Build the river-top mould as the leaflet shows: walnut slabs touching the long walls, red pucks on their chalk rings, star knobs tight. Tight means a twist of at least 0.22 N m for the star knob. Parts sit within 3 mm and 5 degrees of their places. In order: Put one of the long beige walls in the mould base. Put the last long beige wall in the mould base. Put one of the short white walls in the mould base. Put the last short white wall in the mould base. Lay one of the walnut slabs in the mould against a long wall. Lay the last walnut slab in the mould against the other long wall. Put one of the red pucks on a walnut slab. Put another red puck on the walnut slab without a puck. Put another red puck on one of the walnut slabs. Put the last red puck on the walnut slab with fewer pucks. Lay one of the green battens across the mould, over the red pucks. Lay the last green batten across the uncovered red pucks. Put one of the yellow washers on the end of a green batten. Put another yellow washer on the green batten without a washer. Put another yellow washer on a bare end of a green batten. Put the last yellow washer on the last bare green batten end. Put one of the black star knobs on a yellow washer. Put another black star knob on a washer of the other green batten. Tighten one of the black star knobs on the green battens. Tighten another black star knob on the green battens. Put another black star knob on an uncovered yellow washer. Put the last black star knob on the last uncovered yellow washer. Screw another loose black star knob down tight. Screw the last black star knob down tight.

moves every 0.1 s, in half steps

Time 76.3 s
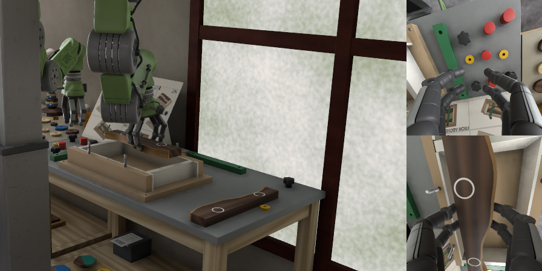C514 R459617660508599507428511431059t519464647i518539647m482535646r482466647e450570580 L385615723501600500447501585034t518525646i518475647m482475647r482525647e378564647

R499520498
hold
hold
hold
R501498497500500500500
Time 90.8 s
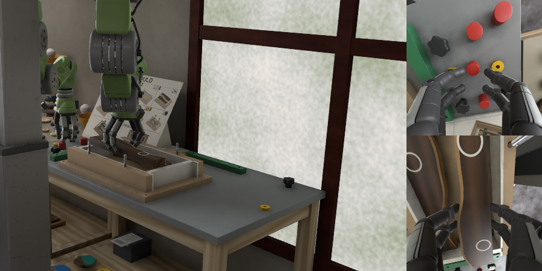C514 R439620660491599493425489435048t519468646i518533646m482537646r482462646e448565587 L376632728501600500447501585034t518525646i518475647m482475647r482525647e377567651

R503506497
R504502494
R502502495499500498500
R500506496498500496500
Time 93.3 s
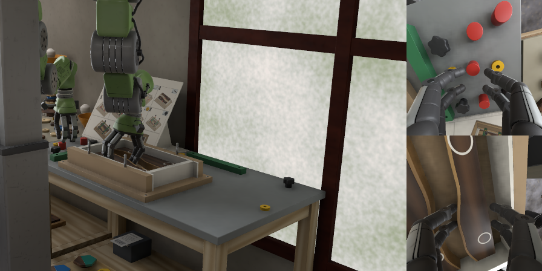C514 R438631660477596484420472447062t519460646i518538646m482542646r482457647e450566593 L376632728501600500447501585034t518525646i518475647m482475647r482525647e377567651

R500484496476502536500m500504500r500496500
R498488490480500530500t499498500m500499500r500501500
R493492483487500521500t499501500r500503500
R485496476494500511500i500498500r500502500
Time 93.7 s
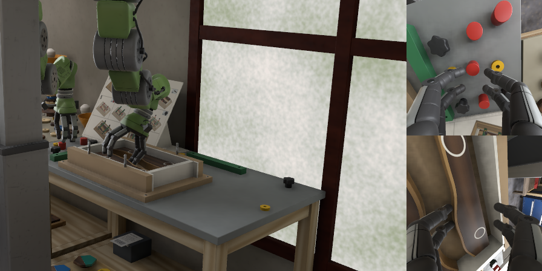C514 R437629659457586471428448453076t518453646i518544646m482546646r482452647e454562601 L377632728501600500447501585034t518525646i518475647m482475647r482525647e377567651

R481498475t500506500i500492500m500493500r500508500
R482498477t500507500i500490500m500491500r500510500
R487498484t500508500i500491500m500491500r500510500
R492500486t500507499i500492499m500492499r500509499
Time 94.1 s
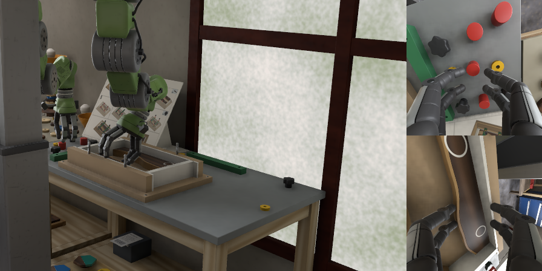C514 R433628655456585471429447453063t518459646i518537646m482538647r482458647e453564597 L376632728501600500447501585034t518525646i518475647m482475647r482525647e377567651

Rt500505500i500496500m500497500r500506500
Rt500503500i500498500m500501500r500505500
Ri500499500m500502500r500504500
Rt500502500i500500501m500502500r500503500
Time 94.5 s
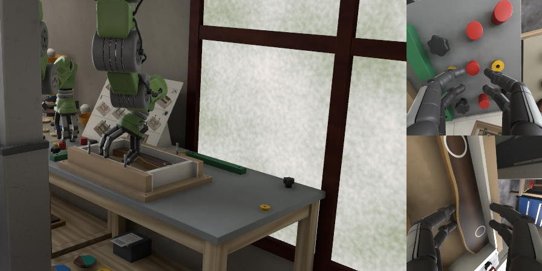C514 R433628655456585471429447453062t518458647i518537646m482537646r482457647e453564597 L377632728501600500447501585034t518525646i518475647m482475647r482525647e377567651

Ri500501500m500502500r500502500
Rt500501500m500502500r500502500 L502504495
Ri500501500r500502500 L504510494501498502500
L502516495
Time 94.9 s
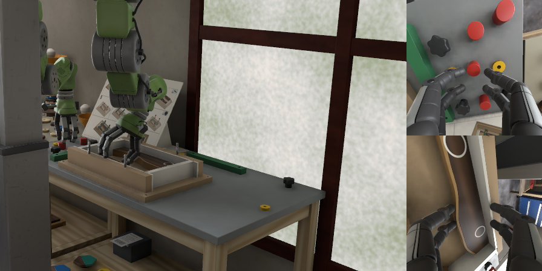C514 R433628655456585471429447453064t518457647i518537646m482539646r482456646e453564597 L377633728500600500446500584034t518525646i518475647m482475647r482525647e377567651

Rm500501500 L501520497
Rr500502500 L501518497
L501512497t500498500i500503500m500503500r500497500
L500508496t500492500i500505500m500505500r500495500
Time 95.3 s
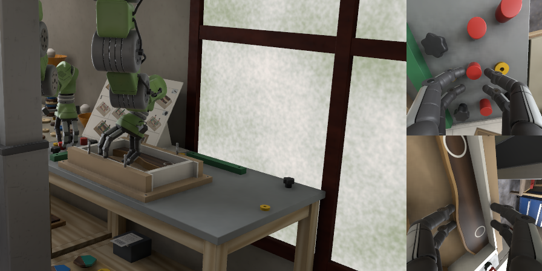C514 R433628655456585471429447453064t518457647i518538646m482540646r482456646e453564597 L377637728500600500446500584033t518525646i518476647m482476647r482524647e377568651

L498504496t500490500i500505500m500505500r500495500
Lt500495500i500505500m500505500r500495500
Lt500501500i500501500m500505500r500495500
Lt500497499i500505498m500503499r500497499
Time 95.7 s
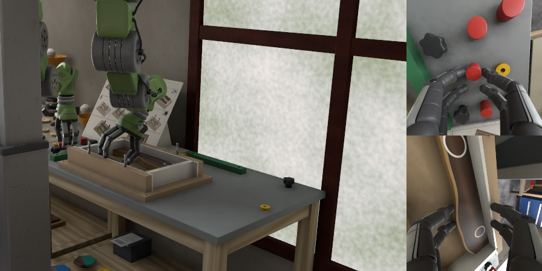C514 R433628655456585471429447453065t518457647i518538646m482540646r482456646e453564597 L377638728500600500446500584025t518519647i518478647m482482647r482518647e377568651

Rm500501500 Lt500492497i500509496m500507497r500493497
R498498494 Lt500489496i500514495m500510495r500490495
R501482497501500497500 L499490498t500489496i500514495m500510496r500490496
R502464499504500494500 L501480497m500506498r500494498
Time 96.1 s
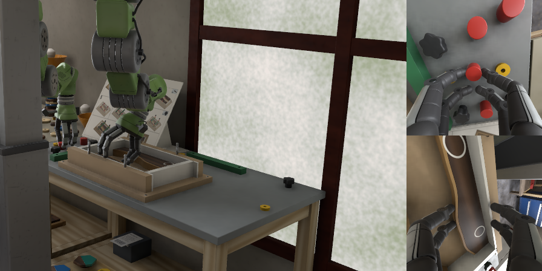C514 R433627655457585471429448453065t518457647i518538646m482541646r482455646e453564596 L377637728500600500446500584023t518518646i518479646m482492643r482509642e377568651

R500454500516500476500 L500466496m500502500r500498500
R498454496529500455500t500497500i500506500m500503500r500499500 L503456492
R506456493537500443500i500507500m500504500r500498500 L511438491
R518462490536498446500t500503500i500496500m500497500r500503500 L523426484
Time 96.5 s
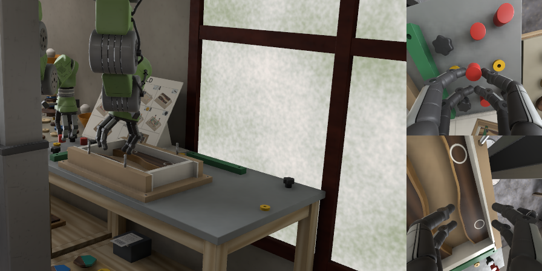C514 R434618655481597487419477447070t518456647i518542647m482543646r482456646e448565586 L378629727500600500446500584023t518518646i518479646m482493643r482507643e377567650

R545474490527496461500t500511500i500488500m500490500r500509500 L544424471500496500500
R574486490515494479500t500512500m500488500r500512500 L565436458499494498500
R604494489505492491500t500512500i500490500m500488500r500512500 L587458444497494499500
R622498486501492497500t500505500i500495500m500495500r500506500 L605478434498492501500
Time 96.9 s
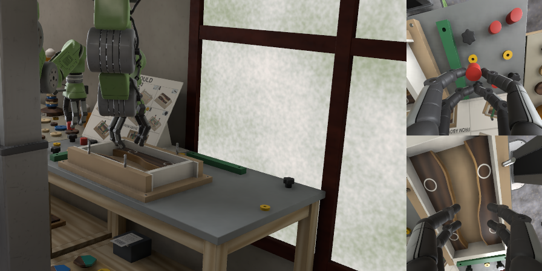C514 R448615654500600500419500442045t518469647i518530647m482532646r482467647e449565578 L390616719500600500443500582023t518518646i518479646m482493643r482507643e379565644

R631500482500490500500t500504500i500496500m500495500r500505500 L614492426498490501500
R633500481500490500500t500503499i500497499 L614498421499490498500
R633500481499490498500t500508498i500489498m500489498r500511498 L605500410499490498500
R634498483499490498500t500501500i500499500m500499500r500502500 L591500397499488498500
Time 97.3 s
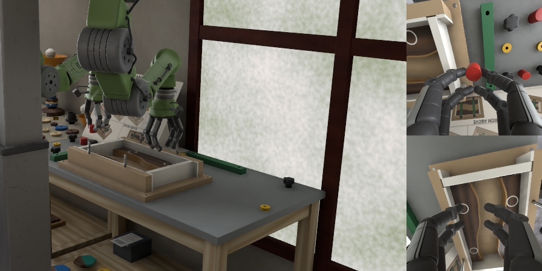C514 R476615651499600500423500437033t518475646i518524646m482525646r482474646e454564577 L413615704499600500438499578023t518518646i518479646m482493643r482507643e380566635

R636500482499490498500i500502501 L567500381499486498500
R636500482499490498500 L540502374499486498500
R634500483499490498500 L519504381497486499500
R630498484499490498500 L506512396497488499500
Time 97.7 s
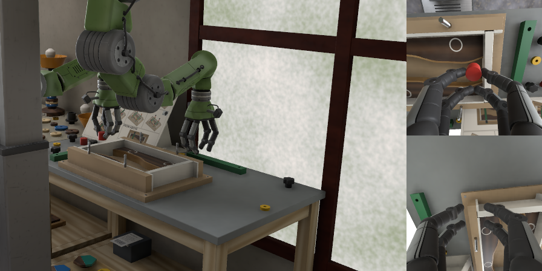C514 R503615647499600500427499431036t518474646i518526647m482526646r482474646e463562583 L423615680499600501430499572023t518518646i518479646m482493643r482507643e372568623

R620498486501492497500 L499528420497490499500
R602498490501492497500 L496542445497494499500
R577500492 L498546468
R552498494500496500500 L498538486499498498500
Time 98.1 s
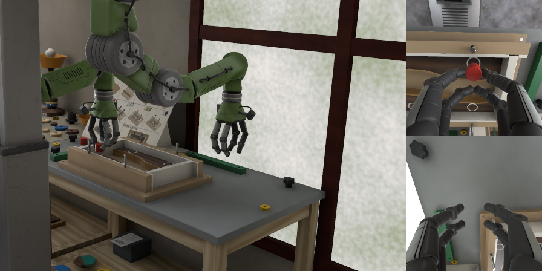C514 R525615645500600500431500427036t518474646i518526647m482526646r482474646e473559588 L423622668499600500427500568023t518518646i518479646m482493643r482507643e365569618

R524498496 L498522494
R508498499
hold
hold
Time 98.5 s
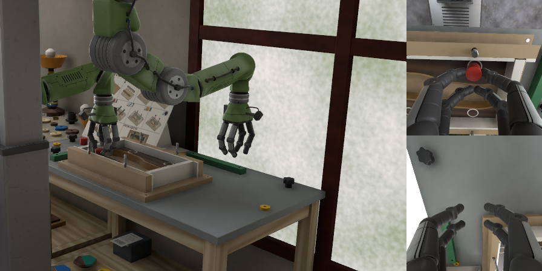C514 R528615645500600500432500427036t518474646i518526647m482526646r482474646e475558589 L422625667500600500426500568023t518518646i518479646m482493643r482507643e364570617

R497498499 L499500498
hold
hold
R498498501
hold
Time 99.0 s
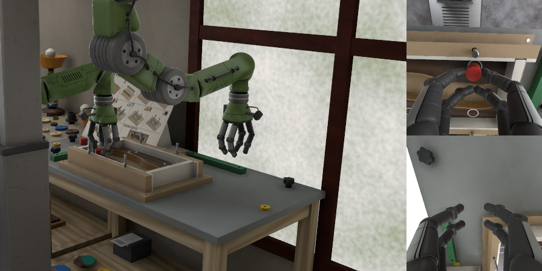C514 R528615645500600500432500427036t518474646i518526647m482526646r482474646e475558589 L423625667500600500426500568023t518518646i518479646m482493643r482507643e364570617

hold
R497500499
hold
L498500501
L496504502
L496508502
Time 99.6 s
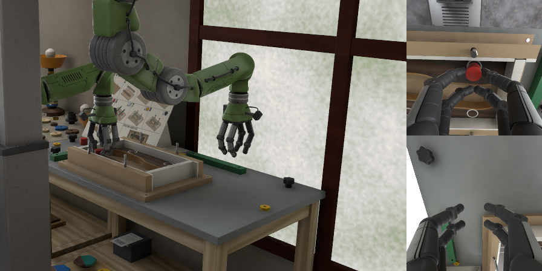C514 R528615645500600500432500427036t518474646i518526647m482526646r482474646e475558589 L422626668500600500427500568023t518518646i518479646m482493643r482507643e364570617

L497510499
L499508498t500495499i500507499
Lt500499500i500501500m500501500r500499500
Lt500501500i500499500m500499500r500501500
Lt500502499i500499499m500498500r500502500
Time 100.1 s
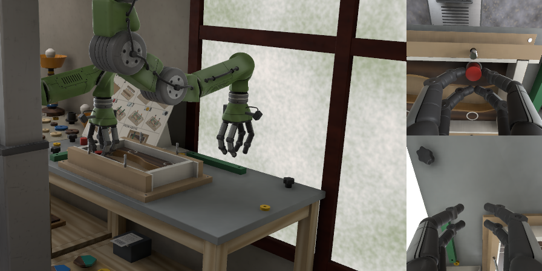C514 R528615645500600500432500427036t518474646i518526647m482526646r482474646e475558589 L422627667500600500427500568025t518519647i518478647m482493643r482508643e364570617

L499486498t500502499i500498499m500497500r500503500
L499464498t500503500i500497500m500496500r500504500
L499442503500504500500t500505500i500495500m500489502r500511502
L498432512500508500500i500497501m500488503r500512503
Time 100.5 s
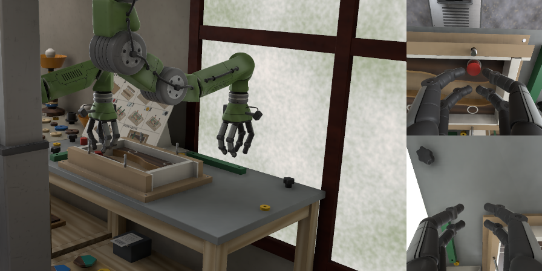C514 R528615645500600500432500427036t518474646i518526647m482526646r482474646e475558589 L422621668500600500427500568032t518523646i518475646m482487643r482513643e364569617

L499440524500516500500t500502500i500500501m500489503r500511503
L500462537500522500500i500502500m500493502
L501482539500524500500r500504501
L501492534500522500500
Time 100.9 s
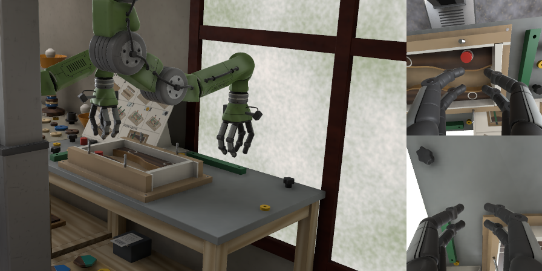C514 R528615645500600500432500427036t518474646i518526647m482526646r482474646e475558589 L423612674501600500437501578034t518525646i518475647m482476646r482523646e369567621

L497498538501526502500m500499500
L494500552503534501500
L483500572502548499500
L464498591500562500500
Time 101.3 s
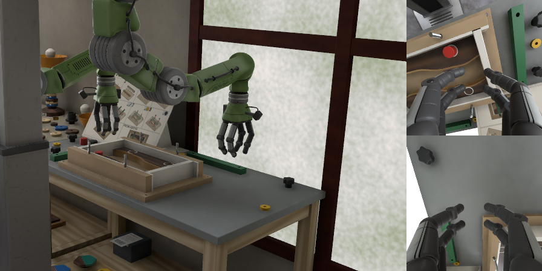C514 R528615645500600500432500427036t518474646i518526647m482526646r482474646e475558589 L421612685500600500458500591034t518525646i518475647m482475646r482524646e375566626

L436498594500568500500
L405498588502568499500
L382498569503560501500
L369498549503550501500
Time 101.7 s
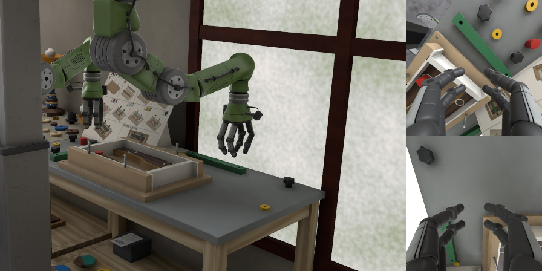C514 R528615645500600500432500427036t518474646i518526647m482526646r482474646e475558589 L404612703501600499503501600034t518525646i518475647m482475646r482524646e378563632

L362500539503544501500
L362502534503542501500
L371514533502540504500
L384532529502536504500
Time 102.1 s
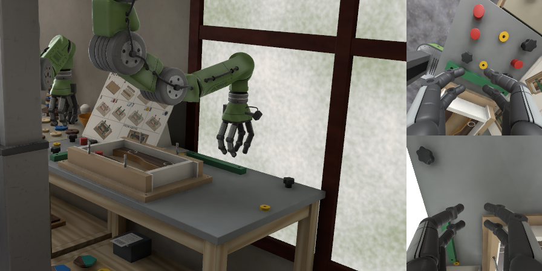C514 R528615645500600500432500427036t518474646i518526647m482526646r482474646e475558589 L377613711501600500532500595034t518525646i518475647m482475646r482525646e377561635

L408554524501528502500
L437574516501518502500
L464576507501510502500
L483562501
